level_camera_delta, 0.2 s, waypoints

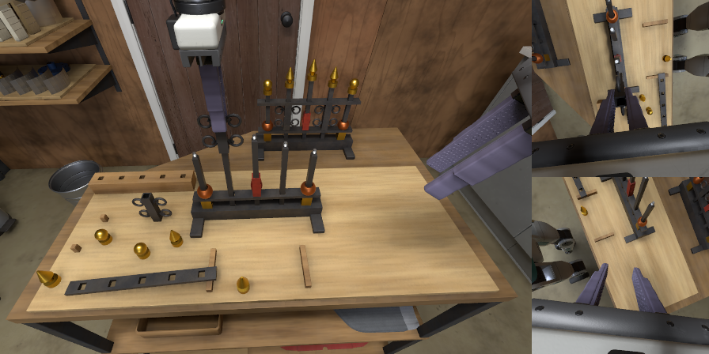R 238 239 236, -30 94 16, 46 0 89, 47. L -82 242 375, 1 100 0, 5 0 -100, 19. Base. Head -3 46. Camera 531, 0 72 70, 100 0 0

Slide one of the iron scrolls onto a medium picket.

R500500500 L500526500500500500481 B500500500 E501500
